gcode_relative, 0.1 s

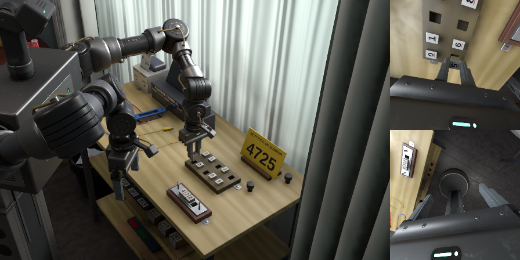R 372 -108 332, 0 0 -100, 0 -100 0, 110. L 446 369 67, 0 0 -100, -65 -76 0, 25. Base. Camera 751 -957 1164, -18 79 -59, 97 22 0

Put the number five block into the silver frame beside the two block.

T2 G91 G1 X2.7 Y-13.2 Z12.1 A0.0 B0.0 C0.0 S0.3
